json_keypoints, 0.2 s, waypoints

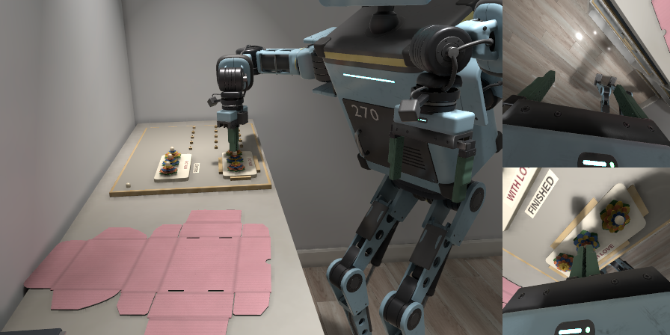R 356 -355 78, 0 0 -100, -87 -49 0, 3. L 449 395 214, 0 0 -100, 0 -100 0, 110. Base. Camera 1064 824 491, -52 -79 -33, -83 55 -2
{"right": {"points": [356.2, -355.6, 198.0, 366.4, -349.5, 78.0, 346.0, -360.8, 78.0]}, "left": {"points": [449.2, 394.8, 334.4, 449.3, 329.7, 214.4, 449.3, 459.7, 214.4]}, "base": [0.0, 0.0, 0.000]}

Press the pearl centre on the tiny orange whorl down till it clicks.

{"right": {"points": [356.7, -355.6, 188.0, 367.9, -348.7, 68.0, 344.6, -361.7, 68.0]}, "left": {"points": [450.0, 394.2, 334.2, 450.0, 329.2, 214.1, 450.0, 459.2, 214.2]}, "base": [-0.2, -0.1, 0.000]}
